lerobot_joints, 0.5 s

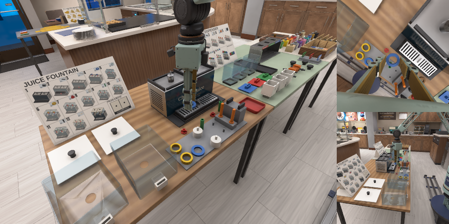R joints 24 35 102 1 44 -32, 729 -300 152, -1 2 -100, 13 -99 -2, 53. Torso joints 23. Base. Camera 518 269 558, 39 -69 -61, -89 -45 -6
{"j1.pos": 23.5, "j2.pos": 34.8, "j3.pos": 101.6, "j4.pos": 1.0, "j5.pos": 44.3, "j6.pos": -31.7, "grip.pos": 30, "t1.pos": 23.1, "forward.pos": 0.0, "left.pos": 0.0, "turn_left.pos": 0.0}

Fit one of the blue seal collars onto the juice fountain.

{"j1.pos": 29.0, "j2.pos": 36.6, "j3.pos": 88.7, "j4.pos": 0.0, "j5.pos": 54.9, "j6.pos": -24.0, "grip.pos": 25, "t1.pos": 23.1, "forward.pos": 0.0, "left.pos": 0.0, "turn_left.pos": 0.0}
